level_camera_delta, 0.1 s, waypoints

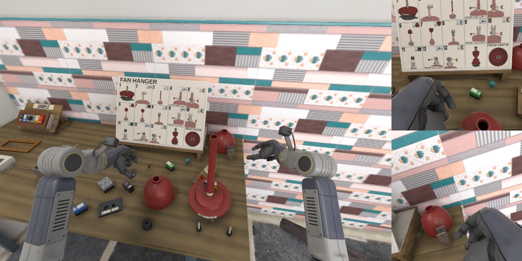R 215 462 494, -68 62 38, 53 6 85, 28, tips 15 17 125, 15 77 126, 6 44 75, -10 40 66, -22 39 60. L -200 461 416, 52 85 9, 17 0 -99, 17, tips 17 -24 107, 17 -70 107, 6 -44 74, -10 -40 66, -21 -39 59. Base. Head 0 36. Camera 1378, 0 59 81, 100 0 0

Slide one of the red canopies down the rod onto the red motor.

R500501501500500500499t500499500i500500500m500500500r500500499l500500500 L500501501500500499501t500501500i500500500m500500500r500500500l500500500 B517425593 E501503
